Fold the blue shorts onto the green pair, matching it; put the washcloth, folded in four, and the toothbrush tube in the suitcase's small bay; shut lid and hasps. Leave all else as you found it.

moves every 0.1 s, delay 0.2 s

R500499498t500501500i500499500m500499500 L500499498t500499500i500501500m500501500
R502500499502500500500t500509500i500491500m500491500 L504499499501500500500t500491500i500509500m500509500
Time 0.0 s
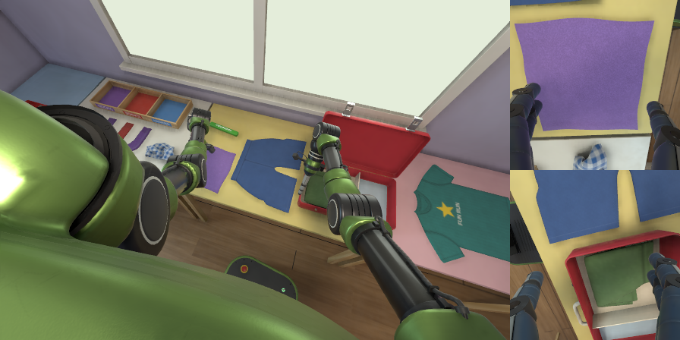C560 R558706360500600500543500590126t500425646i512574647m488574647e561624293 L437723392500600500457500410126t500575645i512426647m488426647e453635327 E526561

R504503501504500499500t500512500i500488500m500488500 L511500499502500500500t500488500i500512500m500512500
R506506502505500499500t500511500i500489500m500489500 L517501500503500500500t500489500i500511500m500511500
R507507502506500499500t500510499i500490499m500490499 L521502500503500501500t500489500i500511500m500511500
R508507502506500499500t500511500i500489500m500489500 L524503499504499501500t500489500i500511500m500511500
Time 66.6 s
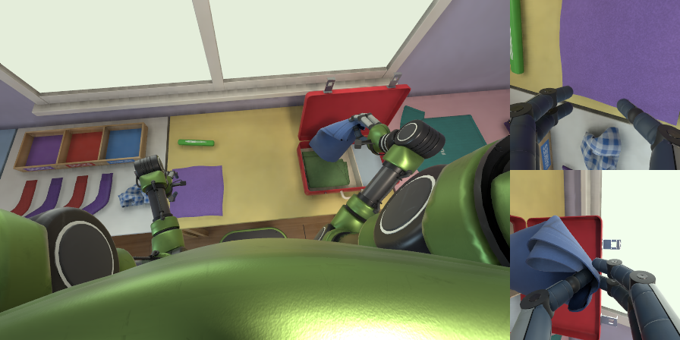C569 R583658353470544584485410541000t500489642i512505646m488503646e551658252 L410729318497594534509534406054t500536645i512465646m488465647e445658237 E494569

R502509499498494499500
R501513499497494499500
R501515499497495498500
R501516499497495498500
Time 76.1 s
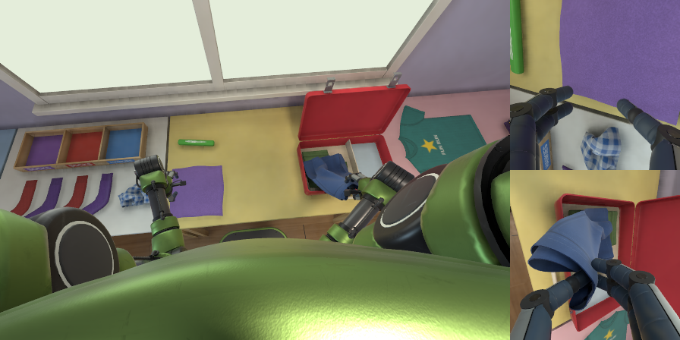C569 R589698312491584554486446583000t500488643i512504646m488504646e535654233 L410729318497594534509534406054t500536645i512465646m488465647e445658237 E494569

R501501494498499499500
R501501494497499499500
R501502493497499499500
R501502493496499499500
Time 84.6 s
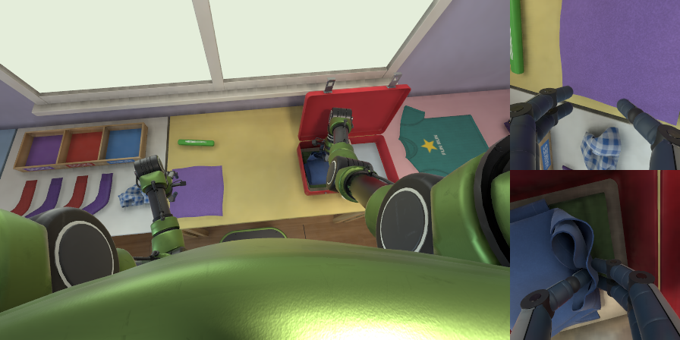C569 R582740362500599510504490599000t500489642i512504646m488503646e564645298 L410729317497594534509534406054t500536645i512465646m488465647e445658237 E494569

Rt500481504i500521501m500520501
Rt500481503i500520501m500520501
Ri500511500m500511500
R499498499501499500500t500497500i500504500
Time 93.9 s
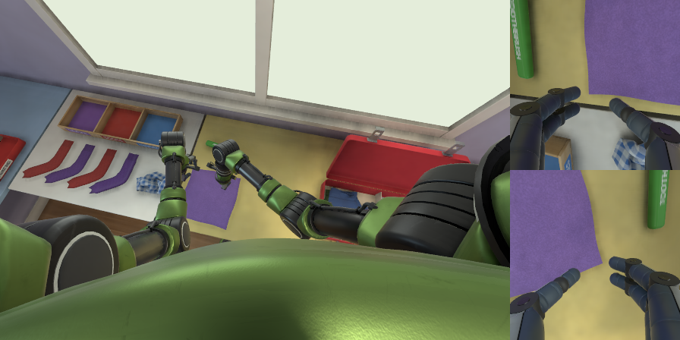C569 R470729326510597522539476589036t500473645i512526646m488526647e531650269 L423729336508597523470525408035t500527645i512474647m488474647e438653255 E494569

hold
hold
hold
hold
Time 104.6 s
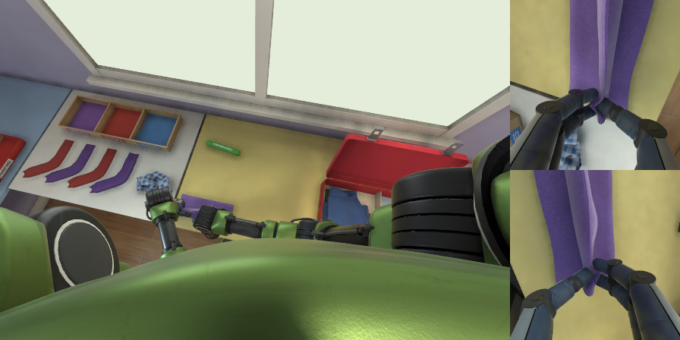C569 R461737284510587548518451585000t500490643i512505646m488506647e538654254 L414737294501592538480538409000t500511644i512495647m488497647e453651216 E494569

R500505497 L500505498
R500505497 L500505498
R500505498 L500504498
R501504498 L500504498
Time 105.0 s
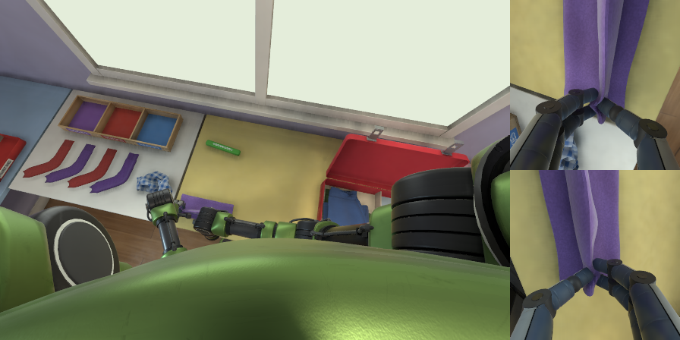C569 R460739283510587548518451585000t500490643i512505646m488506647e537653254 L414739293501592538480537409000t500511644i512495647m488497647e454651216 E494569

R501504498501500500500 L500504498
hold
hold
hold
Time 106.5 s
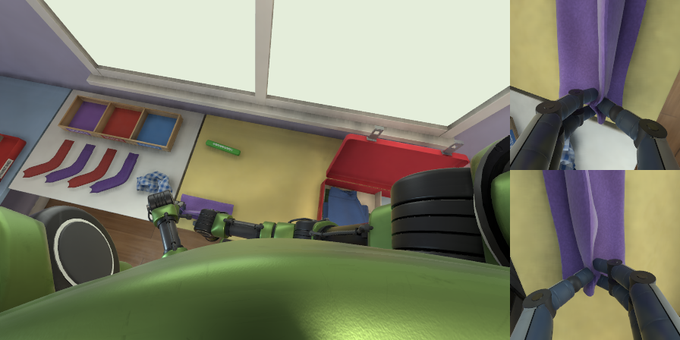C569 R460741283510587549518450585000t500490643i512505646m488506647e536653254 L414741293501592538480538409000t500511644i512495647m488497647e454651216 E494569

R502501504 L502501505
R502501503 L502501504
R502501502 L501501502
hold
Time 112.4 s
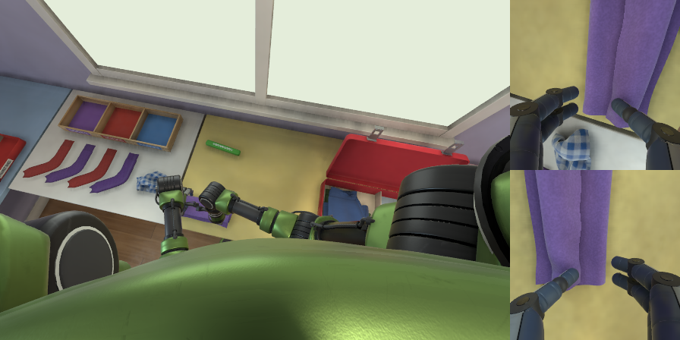C569 R462738293503595531507469595040t500471646i512529647m488528646e536653258 L421738302501595532480531407041t500529646i512472647m488472647e447653222 E494569

R500506495 L500506494
R499505494 L500505494
R499505494 L499505494
R499504494 L500504493
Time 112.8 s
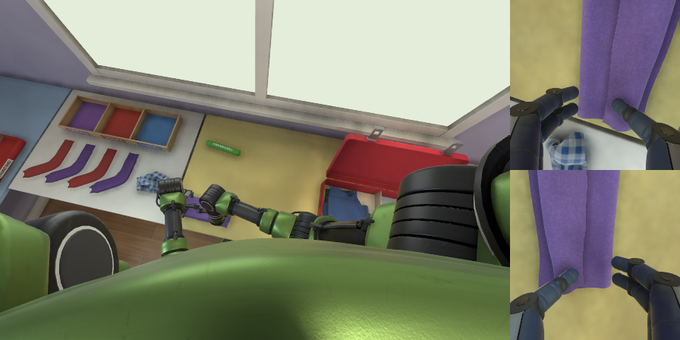C569 R462740291502595531507469595040t500471646i512529647m488528646e536653258 L421740300501595532480531407041t500529646i512472647m488472647e447653221 E494569

R500504494 L500503493
R499503493 L500502493500501500500
R499502493 L499502493
R499501493 L499501493
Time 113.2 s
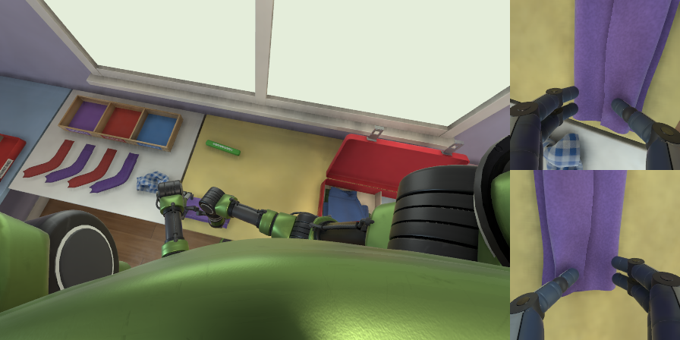C569 R461742289502595531507469595040t500471646i512529647m488528646e536653257 L421742298501595531480531407040t500529646i512472647m488472647e447652220 E494569

R499501494t500499500 L499501493
R500501494 L500500494
R500500495 L500500495
R500498495 L499498495t500501500
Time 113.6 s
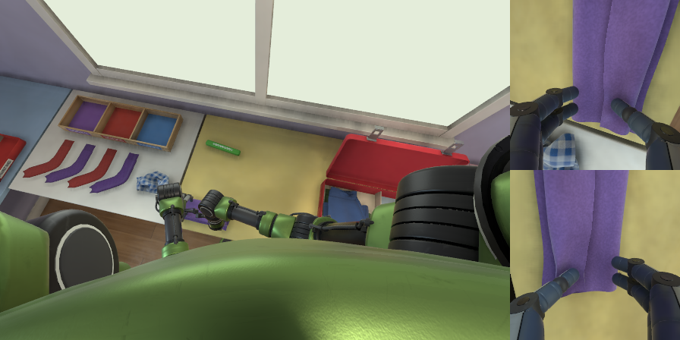C569 R460743287502595531507469595040t500472646i512529647m488528646e535653257 L420743296502595531480531407040t500529646i512472647m488472647e448652219 E494569

R500496496 L499496496
R501493496t500498500 L498492497
R502490497 L498490498
R502489498t500499500 L498488498
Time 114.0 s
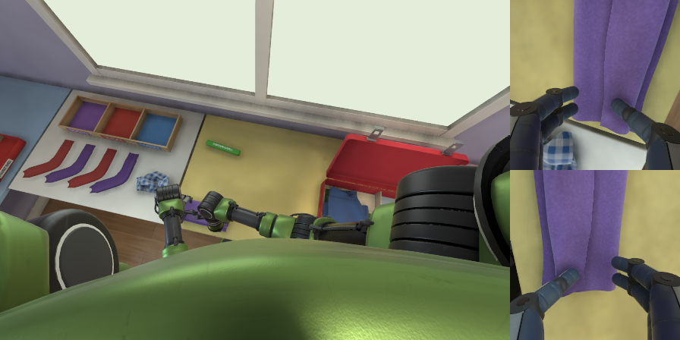C569 R460742286502595531507469595040t500471645i512529647m488528646e536653257 L420742295502595531480531407040t500529645i512472647m488472647e449652218 E494569

R502488499499498500500 L498488500
R503488499499497500500t500501500 L498488501
R504487500499496500500 L498487503
R504487501499496500500 L497486504
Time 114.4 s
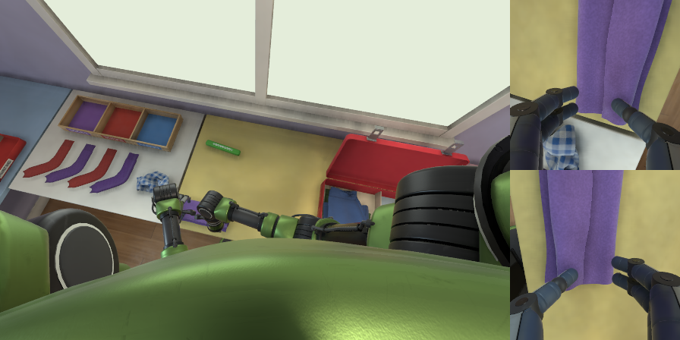C569 R461738285502595531506469595041t500470645i512529647m488528646e537653256 L419738294501595531480531407040t500529645i512472647m488472647e450651217 E494569

R504486502498495500500 L496485506
R505486502498495500500 L495485507
R505486502498495500500 L496485507
R504490502 L497489505
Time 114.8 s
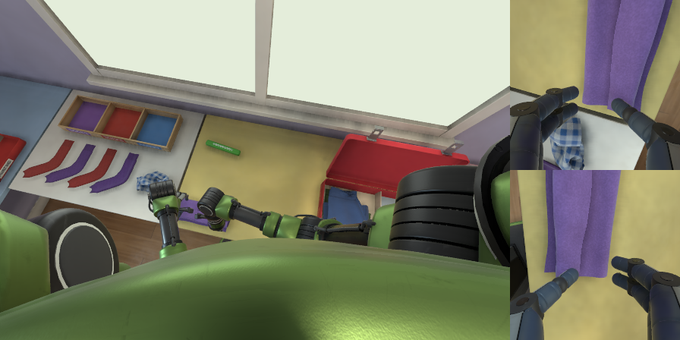C569 R462733286500596529500471596041t500471645i512529647m488528646e539654256 L417733296501595531480531407040t500529645i512472647m488472647e450651217 E494569

hold
R501498500
hold
hold
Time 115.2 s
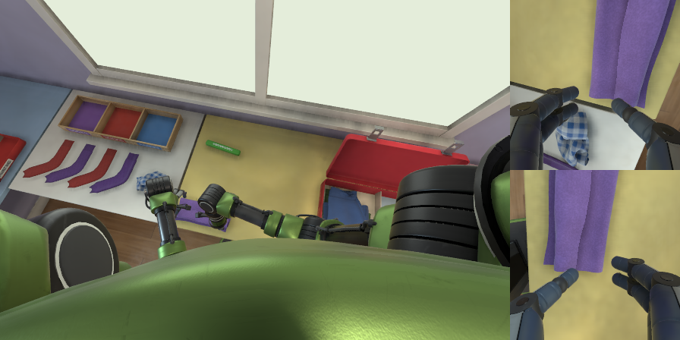C569 R463730286499596527497473596040t500471645i512529647m488528646e541654255 L416730298501595531480531407040t500529645i512472647m488472647e450652219 E494569

R500501498500501500500t500496500i500504500m500504500 L500501498t500504500i500496500m500496500
R500502496 L499502496499500500500
R499504495499502500500t500496500 L499504495498500500500t500504500m500496500
R499504494498503500500 L498504494497500500500
R499505494498504500500 L498505493497500500500
R499506493498504501500 L497506492497500500500
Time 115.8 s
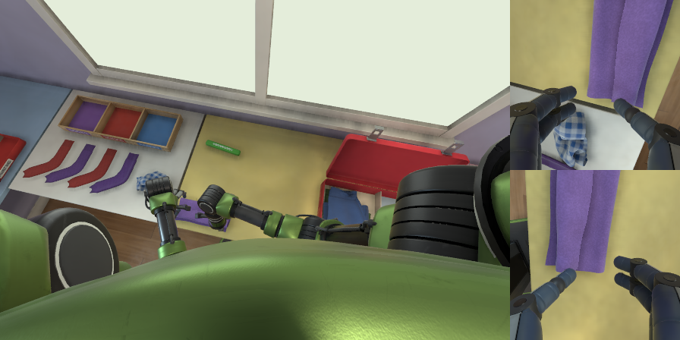C569 R463731286499596527498473596046t500468645i512531647m488531646e540654255 L416730297502595531480530407046t500532645i512469647m488469647e450652219 E494569

R499508492497504501500 L496508491496500500500
R498508491496505501500 L496508490496500499500
R498509491496506500500 L496509490495500499500
R498510491496507500500 L496510491494501499500
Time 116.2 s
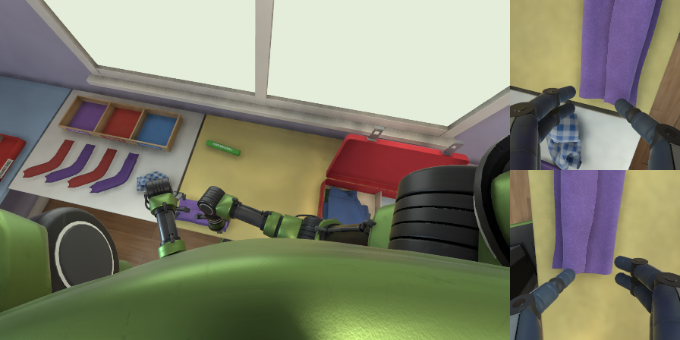C569 R462733283500597524503476597048t500467645i512532647m488532646e540654255 L414733294502596527480526406049t500534645i512468647m488468647e450652220 E494569

R499511492496507500500 L496511493494501500500
R499511494495507501500 L497511494494501500500
R500511496495506501500 L499511495494500500500
R501511498496505501500 L500511497495500500500
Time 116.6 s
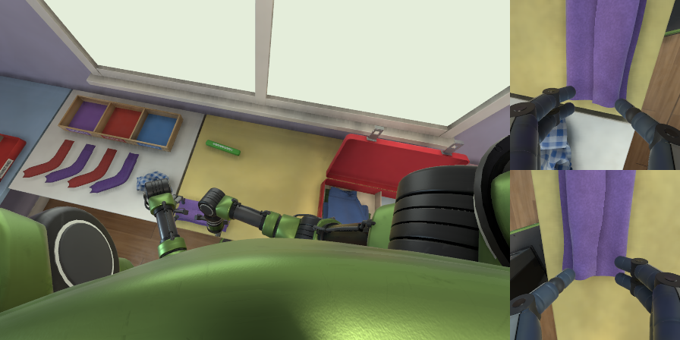C569 R461737280502598519511481598048t500467645i512532647m488532646e538654256 L413737291503598520479520404049t500534645i512468647m488468647e450653223 E494569

R502510499497503501500 L500510498496500501500
R501510499497502501500 L500510499497500501500
R501509499497502501500 L500508500497500501500
R501508499497502501500 L501507500497500501500
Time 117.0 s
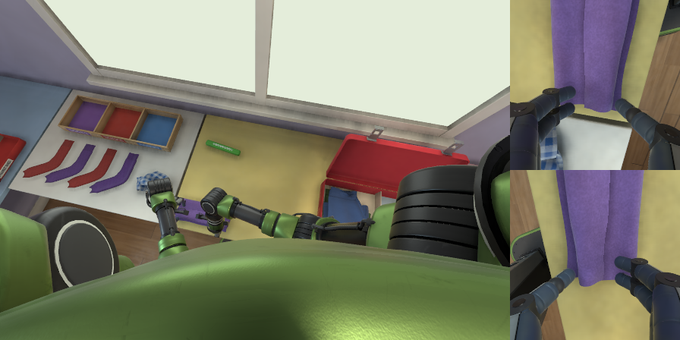C569 R461741279503599514517486598048t500467645i512532647m488532646e537653257 L412741290503599514479514403049t500534645i512468647m488468647e448653226 E494569

R501506499 L501506499
R501505499498501500500 L501505499498500500500
R501504500498501500500 L501505499498500500500
R501504500
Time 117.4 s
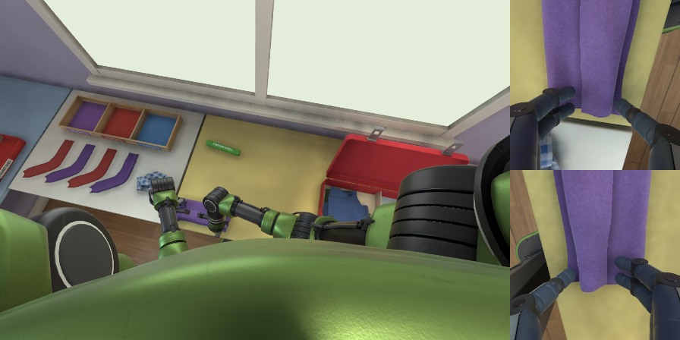C569 R461744279502599510519490598048t500467645i512532647m488532646e536653258 L412744290502599510479510403049t500534645i512468647m488468647e446654228 E494569

R501503499499501501500 L501503499499500501500
R501502499 L501502499
R501501499
hold
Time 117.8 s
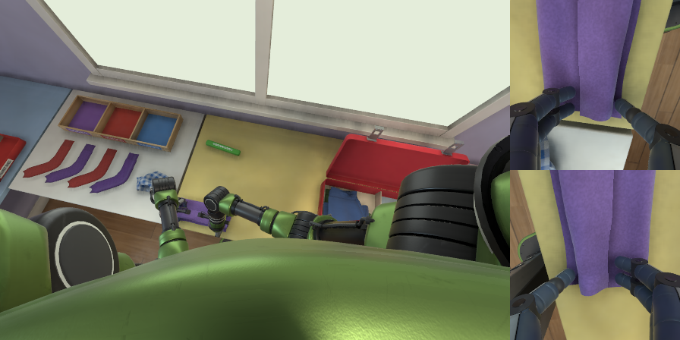C569 R461746279502600508521492598049t500467645i512532647m488532646e535653258 L412746290502600508479508403049t500534645i512468647m488468647e446654230 E494569

hold
R501500501t500495500i500504500m500504500 L501501501t500504500i500495500m500496500
R502500503499500500500t500485500i500513500m500513500 L501500503499500500500t500515500i500485499m500486500
R502500505t500478499i500517500m500517500 L502500505t500522500i500478499m500478500
R502501505t500478499m500515500 L502500506t500522499i500478499m500478499
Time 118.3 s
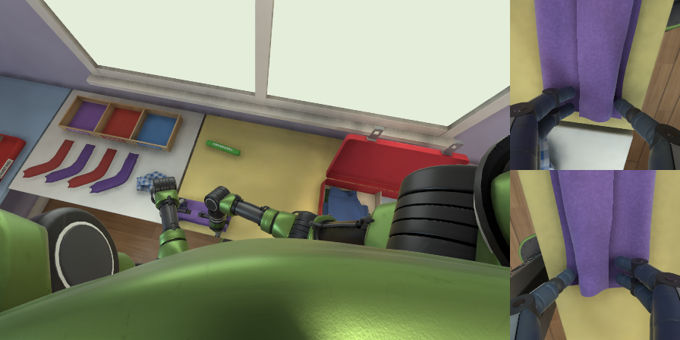C569 R461746279501600508521492597050t500466645i512533647m488533646e535653258 L412746290501600508479508403050t500534645i512467647m488467646e446654230 E494569

R502501505t500484498 L502500506t500509499m500484498
R502500505t500491499m500503500 L501499506t500499500i500499500m500491498
R502500505500500500500m500501500 L502499505499500500500t500495501i500505501m500499500
R502499505499500500500t500505501i500497500m500497500 L502499505m500506501
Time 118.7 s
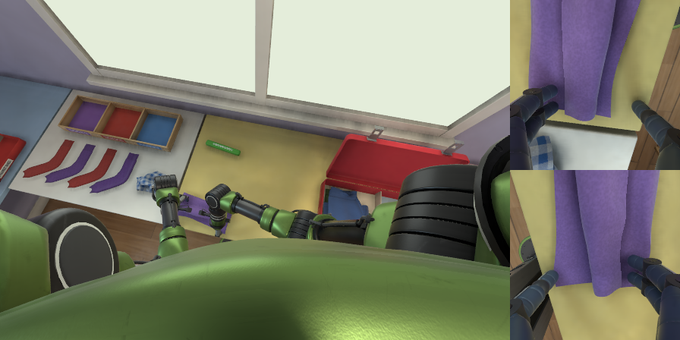C569 R462746281501600507521493598088t500443645i512548647m488549646e535653259 L413746292501600507479507403094t500556645i512445646m488445646e445654232 E494569

R502499505t500512502i500494500m500494500 L502500505i500504500m500508501
R502499506t500517501i500491500m500491500 L502500505t500499500m500507501
R502500506t500515501i500491500m500491500 L502500505
R501500505t500509500m500493500 L502499505
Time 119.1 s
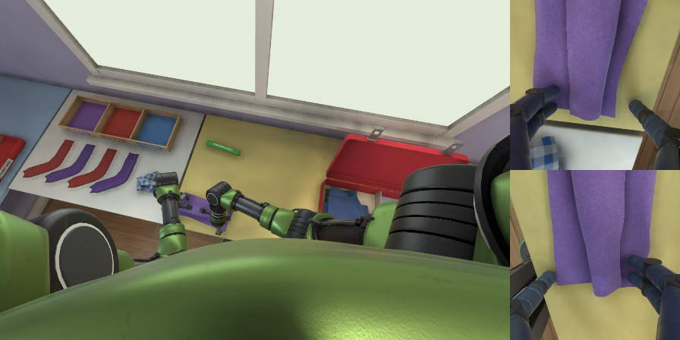C569 R462746283501600506521494598089t500442645i512548647m488548646e534653260 L413746294501600506479506402088t500552646i512449647m488445646e444654234 E494569

Rt500505500i500494500m500494500 Lm500502500
Rt500503500i500495500m500495500
Rm500496500
Ri500497500
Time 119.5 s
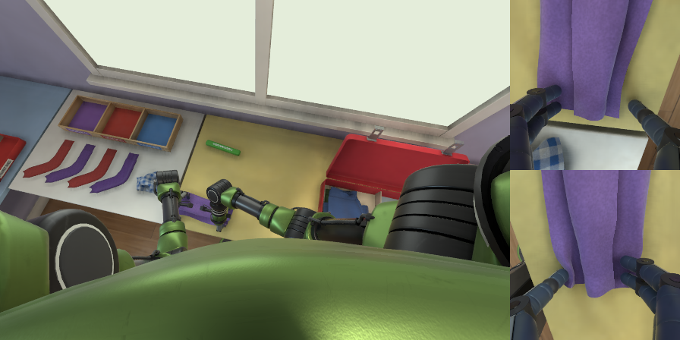C569 R463746285501600506521494598063t500459646i512538647m488539646e533652261 L414746296501600506479506402083t500551646i512451646m488450647e443654235 E494569

Rm500497500
Ri500498500 Lt500497499i500505500m500505500
R501499499501500500500i500499500m500499500 L500496498t500489500i500512500m500512500
R501498499503500500500t500501500i500501500m500501500 L500492497501500500500t500488500i500512500m500512500
R500497498505500499500i500503500m500502500 L500490496502500500500t500488500i500512500m500512500
R500497497506500499500m500503500 L500490496503500500500t500497500i500502500m500502500
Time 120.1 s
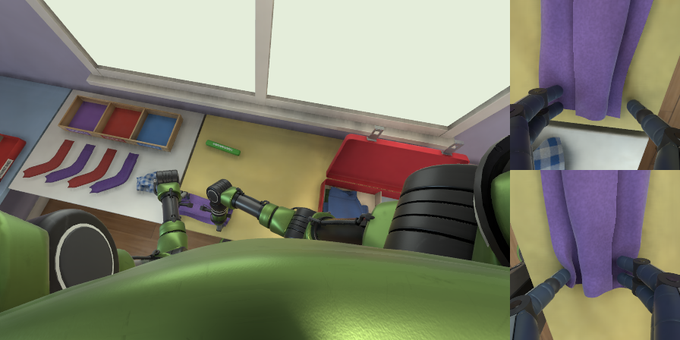C569 R463746285502600506521494598058t500460646i512535647m488535646e534652261 L413746296501600506479506402075t500547645i512455646m488455647e443654235 E494569

R500497497506500499500i500502500m500502500 L500492497503500500500t500490498i500508499m500508499
R500498497505500499500 L501494498503500499500t500498500i500501500m500501500
R499499497 Lt500490498i500508499m500508499
R500500496 L501498501t500500501i500500501m500500501
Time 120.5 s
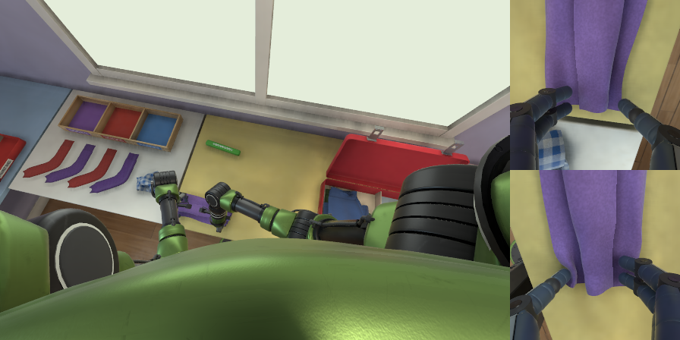C569 R463745284503599513521487597059t500461646i512537647m488537646e535653259 L413743295502600509479509403055t500537645i512465646m488465646e444654232 E494569

R500500495 L501499502t500494500i500504500m500505500
R500499494 L501499503t500503501i500498501m500498501
R499499493 L501499503m500499500
R499499493 L502500504
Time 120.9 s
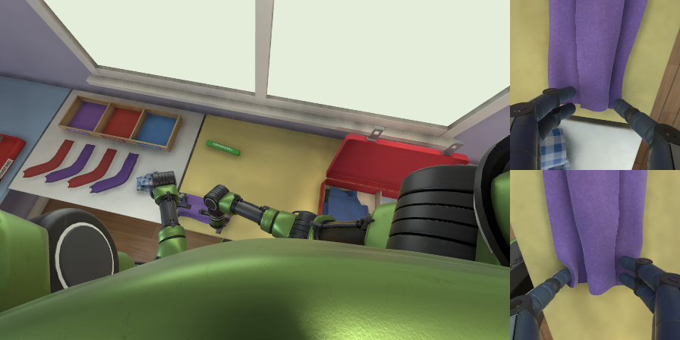C569 R462745284504599515521484597059t500461646i512537647m488537646e536653258 L413742295503599510479511403045t500531645i512469646m488469647e445654231 E494569

R499500494 L502500504i500499500
R500500494 L502500503
R500500495 L501499502
R500499496 L501499502
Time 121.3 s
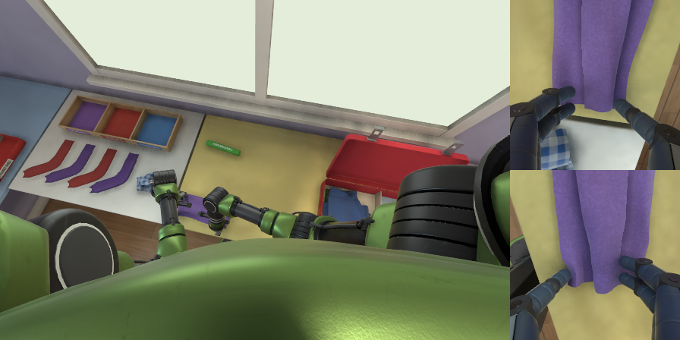C569 R462745281503599515521485597059t500461646i512537647m488537646e536653258 L414742297502599510479511403048t500533645i512468647m488468647e444654232 E494569

R500498498 L501500501
R500497499 L501502500
R500496499 L501503500499500501500
R501495499499500500500 L501504500
